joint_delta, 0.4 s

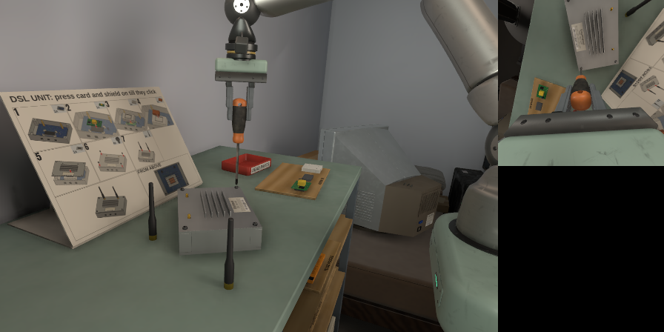R joints 45 36 62 91 -33 73 -100, 566 -33 223, 0 0 -100, 85 52 0, 31. Torso joints 476. Base. Camera 228 651 322, 39 -88 -28, -91 -42 4

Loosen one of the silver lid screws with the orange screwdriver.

R433447379497581472968491 B500500500
